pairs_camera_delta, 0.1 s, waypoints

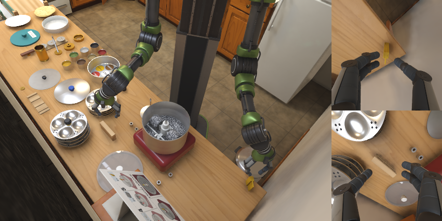R -284 16 1144, -5 60 79, 100 3 5, 65, tips 0 -42 145, 12 41 146, -12 41 146. L 394 270 1031, -6 78 62, 100 8 0, 31, tips 0 25 146, 12 -24 146, -12 -23 146. Base. Camera 1064, 5 -61 -79

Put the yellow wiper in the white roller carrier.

R: position x=+0 y=+0 z=+0 rotation rx=-0.2 ry=-0.4 rz=-0.2 grip=+1 thumb thumb_x=+0 thumb_y=+0 thumb_z=+0 index index_x=+0 index_y=+1 index_z=+0 middle middle_x=+0 middle_y=-1 middle_z=+0 | L: position x=-4 y=+24 z=+20 rotation rx=-0.1 ry=-0.6 rz=-0.1 grip=+1 thumb thumb_x=+0 thumb_y=+0 thumb_z=-1 index index_x=+0 index_y=+0 index_z=+0 middle middle_x=+0 middle_y=+0 middle_z=+0 | base forward=+0 left=+0 turn_left=+0.0
